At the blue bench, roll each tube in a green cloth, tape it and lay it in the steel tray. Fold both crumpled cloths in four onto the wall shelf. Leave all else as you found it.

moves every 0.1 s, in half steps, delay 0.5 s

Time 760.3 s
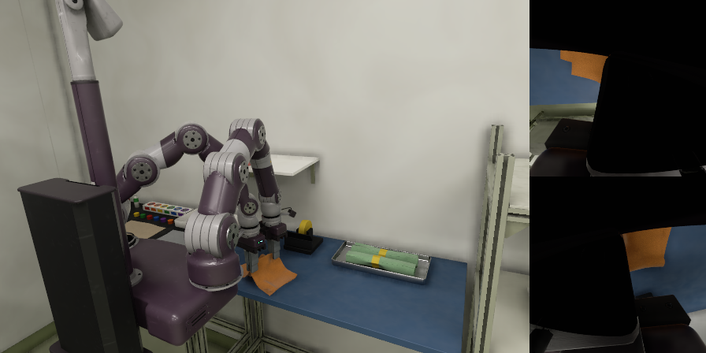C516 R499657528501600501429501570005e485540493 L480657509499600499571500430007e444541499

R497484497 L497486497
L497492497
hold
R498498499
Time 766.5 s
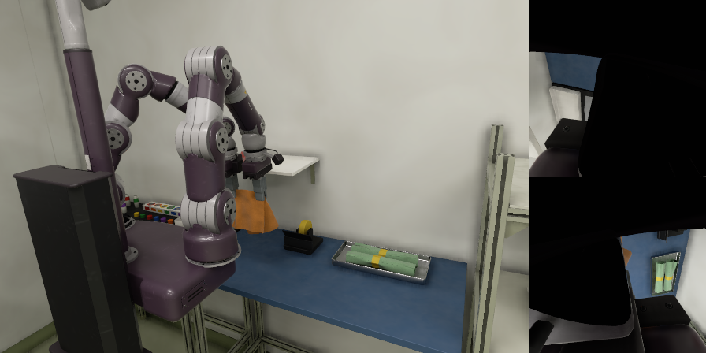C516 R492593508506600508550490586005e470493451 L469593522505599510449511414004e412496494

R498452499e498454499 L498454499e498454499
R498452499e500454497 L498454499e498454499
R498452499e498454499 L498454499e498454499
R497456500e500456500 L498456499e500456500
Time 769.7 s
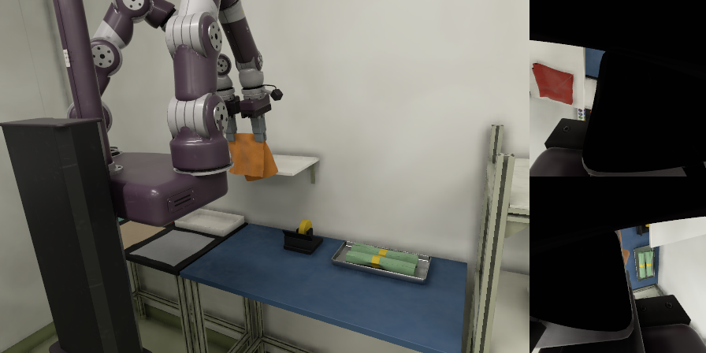C516 R495551515508599513550484585005e473447459 L471551529507599513450515415004e417451498

R505516519 L506514521505500497500
R501506508 L501506508504500498500
R500500500 L500500500
L498498496501500498500
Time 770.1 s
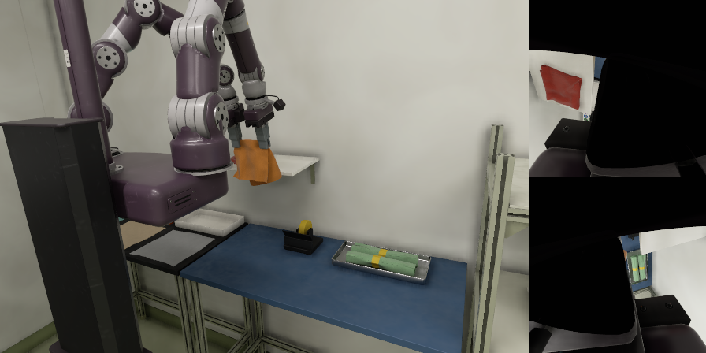C516 R498559524512597520550477584005e476452469 L475559537511597519451522416004e423456503

R497498497501500498500
hold
hold
hold
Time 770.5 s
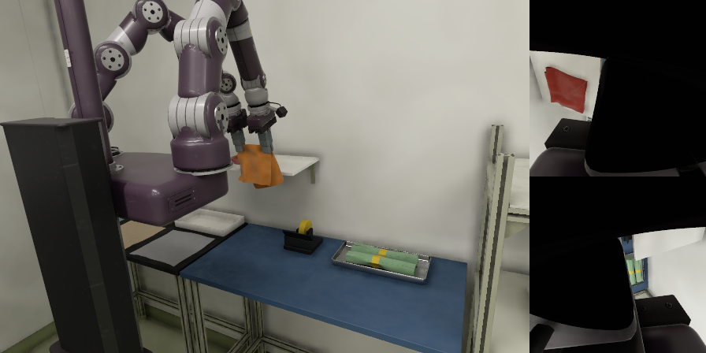C516 R499562528513597522549475583005e477453471 L476562541513597522451526417004e424457504

hold
hold
hold
hold
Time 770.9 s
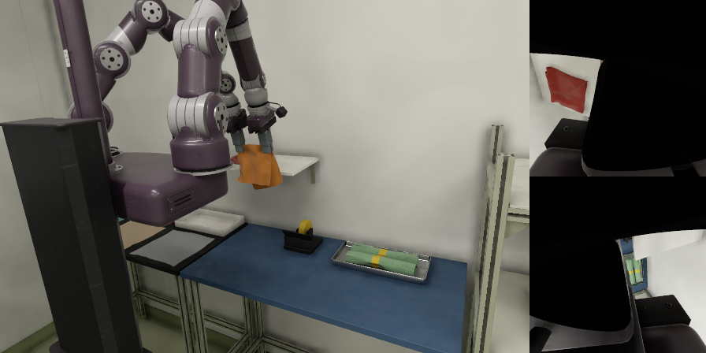C516 R499562528513596523549474583005e476453471 L476562541513597522451526417004e425457505

hold
R502502504503500500500 L501502506501500498500
R506508512504500498500 L504506514504500498500
R509514520505500497500 L509512520505500497500
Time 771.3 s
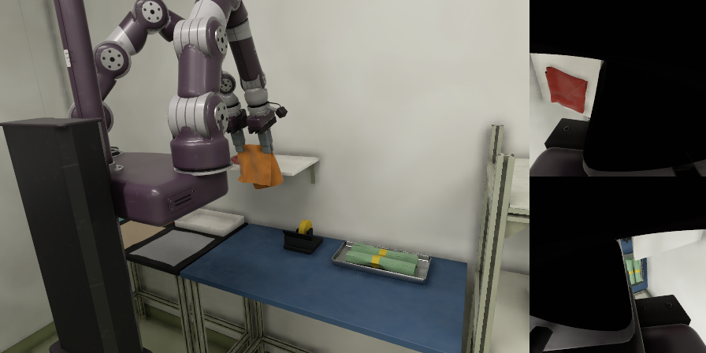C516 R499562528513597523549474583005e476453471 L476562541513597522451526417004e424457504

R510516526505500497500 L511518524507500495500
R511516527507500495500 L510518529508500496500
R513516528507500495500 L512516530508500496500
R513514528508500496500 L513514528507500495500
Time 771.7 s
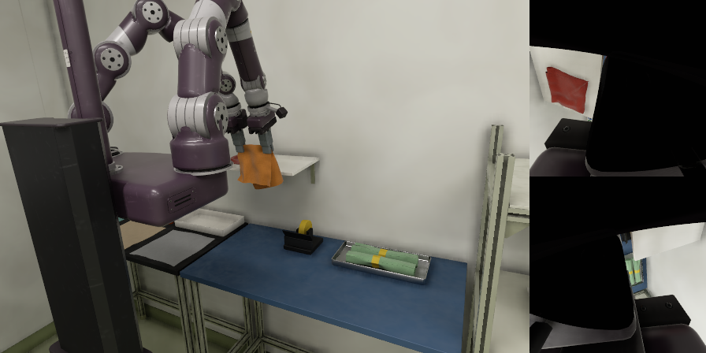C516 R500563529514596524549472583005e477454472 L477563542514596523451527417004e425458505

R513512528508500496500 L513512528507500495500
R513510528507500495500 L513510528508500496500
R514510527505500497500 L515508530508500496500
R515506530505500497500 L515508530507500495500
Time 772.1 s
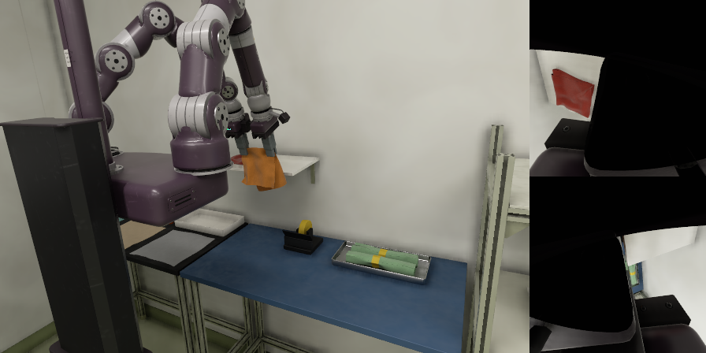C516 R503566534516595527548468582005e478457476 L479567548516595527452531418004e428461507

R516506531505500497500 L515506530507500495500
R516506531505500497500 L515506530505500497500
R516504531505500497500 L516504531505500497500
R515502530505500497500 L516504534505500497500
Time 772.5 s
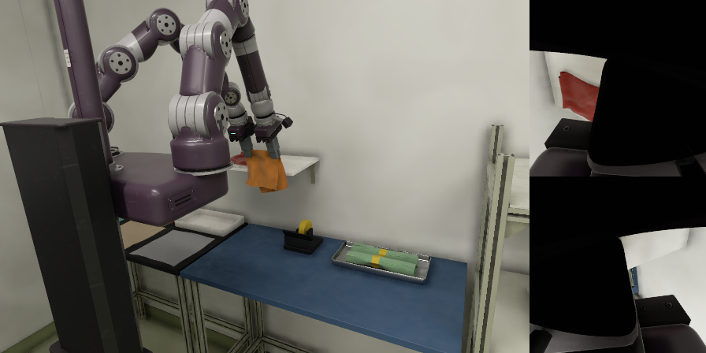C516 R506570541518593532547463580005e480461481 L483570554518593531453536420004e430465511

R516502531505500497500 L516502534505500497500
R516504531505500497500 L516502531505500497500
R516502531505500497500 L516504528505500497500
R515504530505500497500 L516504528505500497500
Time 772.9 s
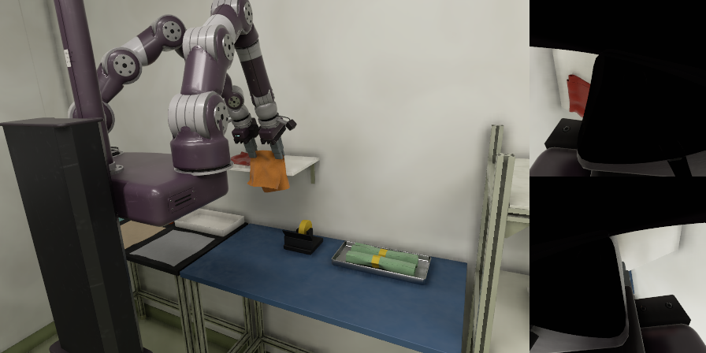C516 R510572548520592535546460579005e482465485 L486572561520592534454540421004e433468514

R516504528505500497500 L515504530505500497500
R516504528 L516504531505500497500
R517504529504500498500 L517504529505500497500
R517504529507500498500 L516504528
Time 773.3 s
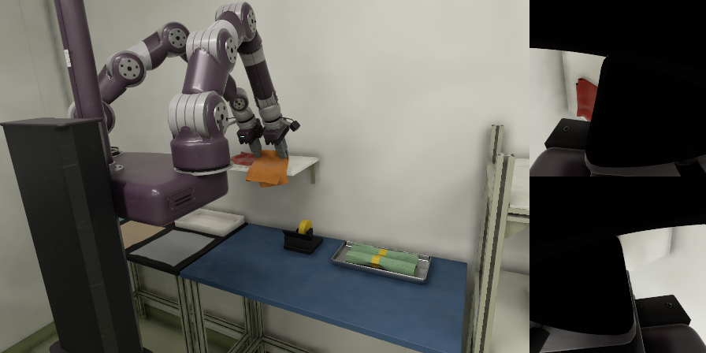C516 R513573555522590537546457578005e484468488 L490573568522590537455543422004e435473517

R516504528 L516504528504500498500
R514504527504500498500 L514504527505500497500
R514504524504500498500 L514504524
R511506522503500497500 L512506523
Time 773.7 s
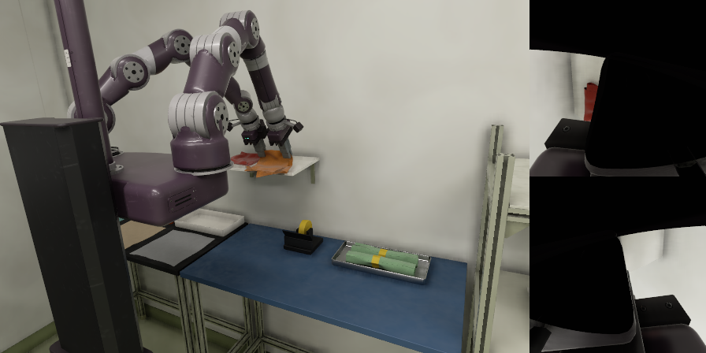C516 R517574561523589540545454577005e485473492 L494574575524589540455547423004e437477520

R511506519 L511506519503500497500
R509506518 L509506518
R507508513 L507508513
R506508512 L506508512
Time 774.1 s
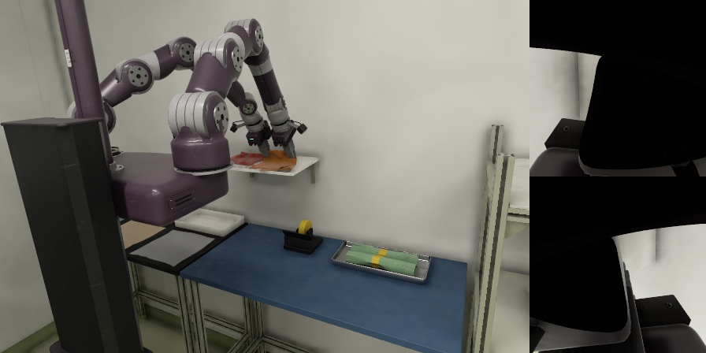C516 R521576568524587542544451575005e487477495 L498576581525587542456549425004e439482523

R504508511 L505510509
R502508507 L502508507
R500506503 L502506504
hold
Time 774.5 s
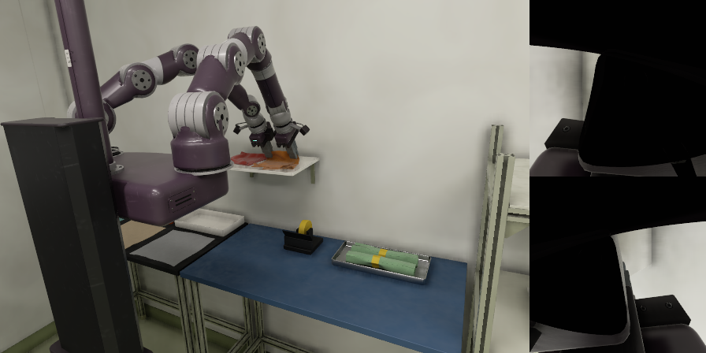C516 R524578572525587543544450575005e489481498 L501578586526587543457550425004e440486526

hold
hold
hold
R498496499500500500503 L498496499500500500510
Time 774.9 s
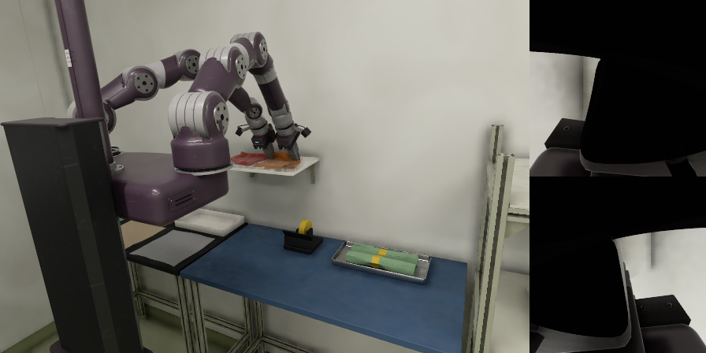C516 R525580575525587543544450575005e490484500 L502580588526586543457550425004e441490527

R500492500500500500515 L497494500500500500515
R500488503 L500490503
R501488506503500500510 L502488504502500501511
R502488507 L502486507
R504488508500500500500 L504488508
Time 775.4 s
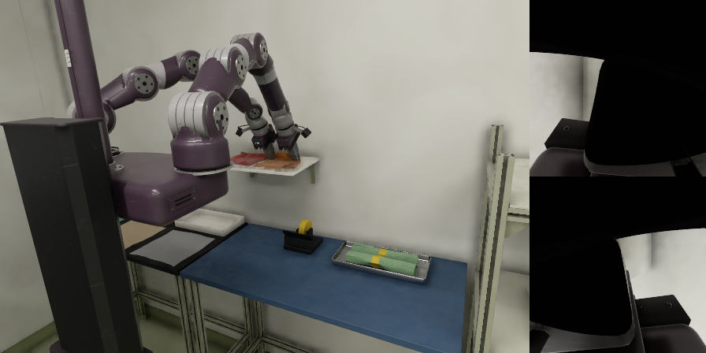C516 R525580575525587543544450575005e490485500 L502580588526586543457550425014e441491527

R507490513 L507492513
R511492519501500498500 L511492522
R511494522 L511494522501500498500
R509492518 L509492518
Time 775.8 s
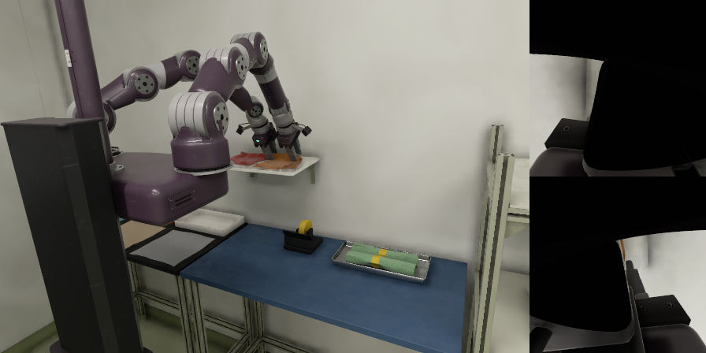C516 R526578576525586544544449574030e490484500 L503578589525586544456550425030e441491528

R504486508504500498500 L504486508503500497500
R498478499 L498480499504500498500
R495468493 L495468493504500498500
R493462492501500498500 L493460489
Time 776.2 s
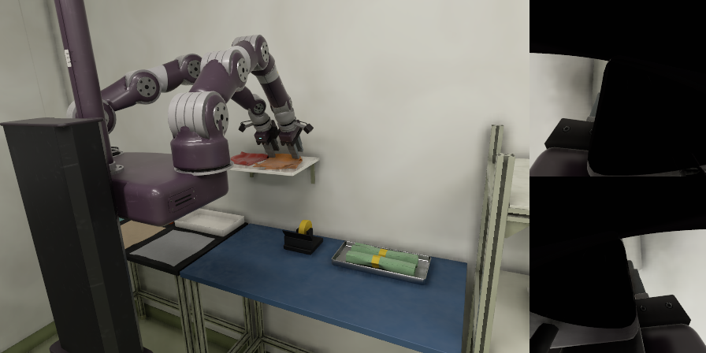C516 R528577579526586544544449574030e491486501 L505577593525586544457550425030e442493529

R493458489 L492456488
R490458484 L490458484
R485454477499500502500 L485456477497500500500
R480454471496500502500 L483454471496500502500
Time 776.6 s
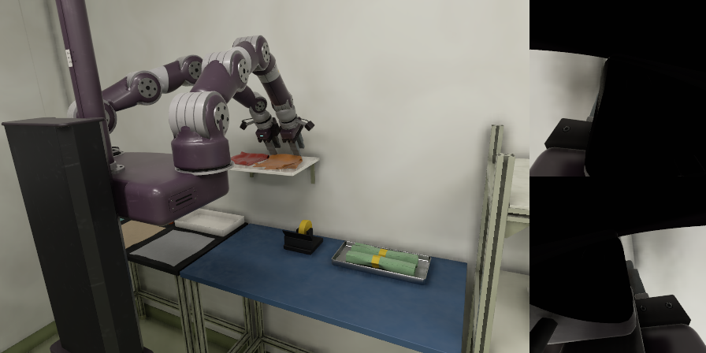C516 R529574581526585545543448573030e491486501 L506574595526585545457552426030e442494529

R481458472496500502500 L483458471
R486468476496500502500 L485468477497500503500
R491484485 L490482487
hold
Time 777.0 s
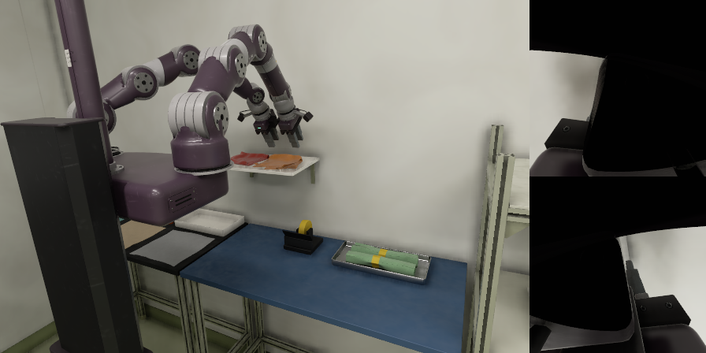C516 R527564578526585546543447573030e489478496 L504564592527585545457552426030e439484526

hold
hold
R486498489503500503497 L492500494493502497497
R472498477508502506491 L487500487487502494491
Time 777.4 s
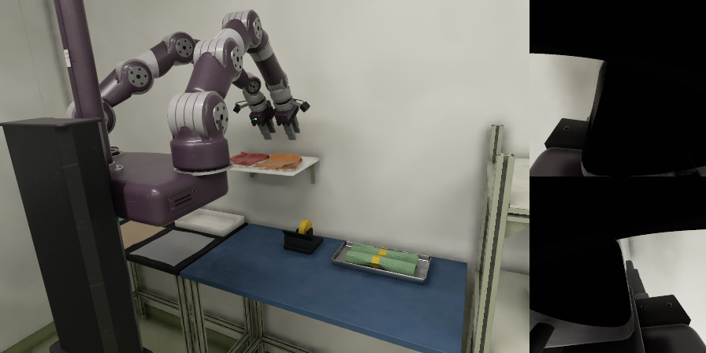C516 R525557574526586544544449574030e487472493 L501558587526586544457551426030e437478524

R457500468511502512500 L484502482481504492500
R448506463513500513485 L482506478473504489494
R446510465514500514500 L484512479472504487500
R451514468514500514495 L487514482472504487494
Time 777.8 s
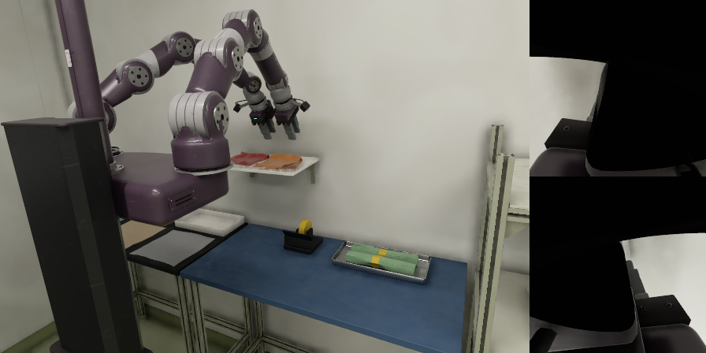C516 R525558574525586544544450574030e487472493 L502558587526587543456550425028e436478523

R459518472514500514500 L488518480472506487500
R462522474514500514500 L488520480470506486500
R462524474516500515500 L489524478470504486500
R463528476515500517491 L491524480470504486492
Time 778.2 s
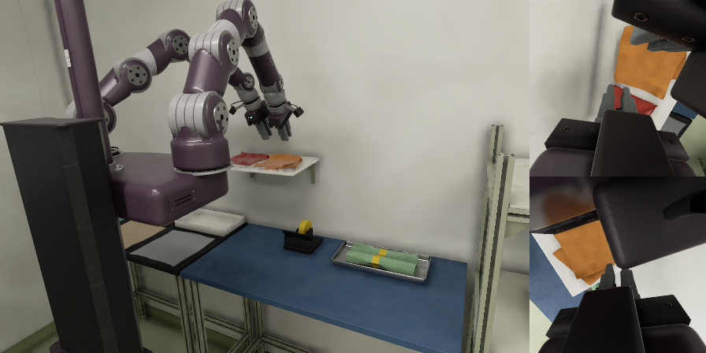C516 R514559566518583552549447569015e484465486 L498560583533591526458539418015e432476526

R466532478513500516500 L494526482472506487500
R470536483513500516500 L494528485473508486500
R473544489512502514500 L496538486476506486500
R478548492513502513500 L497544487478506485500
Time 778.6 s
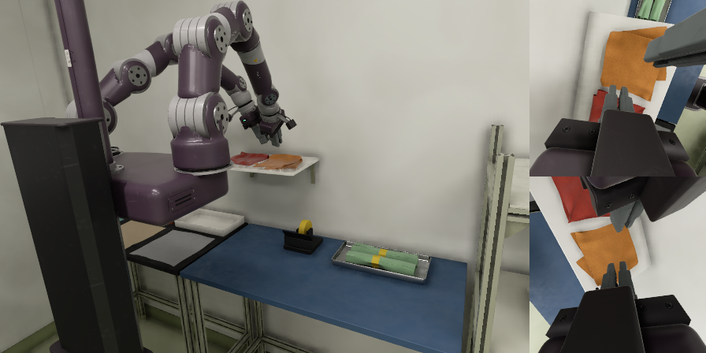C516 R507563562511579560555445563009e481469480 L496564580541591508458526413008e430477530

R482544493511500512500 L498540490483506486500
R489532494508500509500 L496530492488506490500
R495518493 L497516495
R497506495 L498504496497500497500
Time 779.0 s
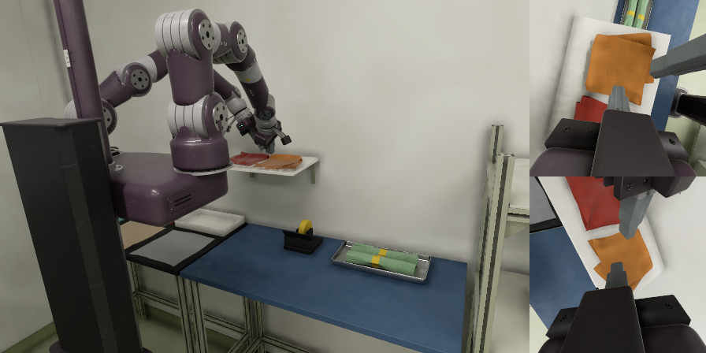C516 R500570558503574568561445557000e478482469 L495570576550586488456513411000e428484536

hold
L498498496500500500500
hold
hold
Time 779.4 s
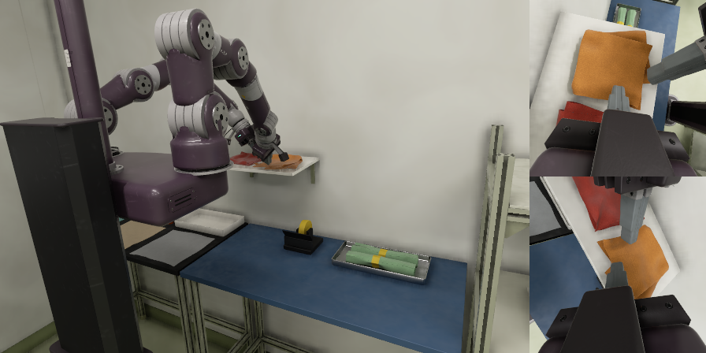C516 R497578558498569572566446553000e478491468 L495578575555580476453506412000e428492542

hold
L500500497
hold
hold
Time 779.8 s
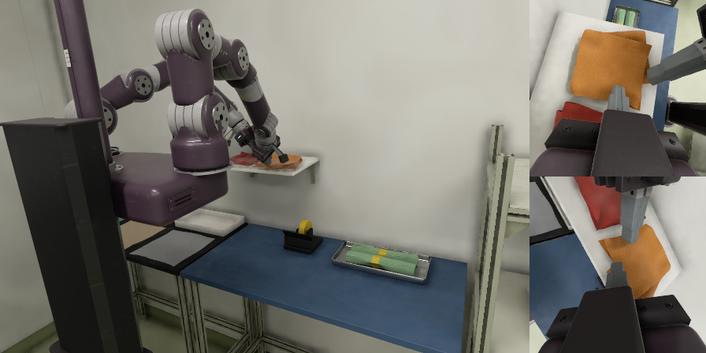C516 R497579557498569572566446553000e478492468 L495578574556579476453506412000e428493542

hold
R500502497 L500502497
R500510497 L503514497
R500512497 L504518495
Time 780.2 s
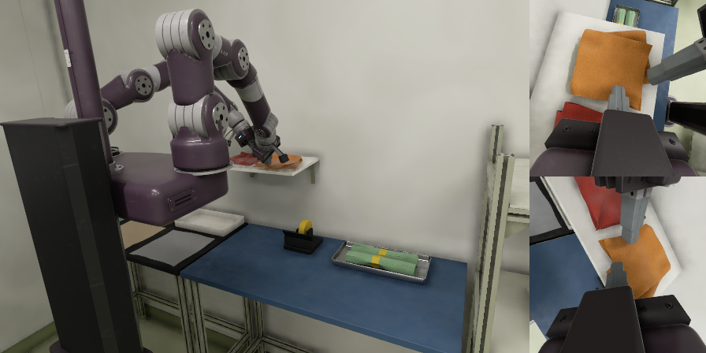C516 R497579557498569572566446553000e478491468 L495578574556579476453506412000e428494542

R500508497 L501512496
R500504497 L498506496
R498504499
L500504497
L498502499
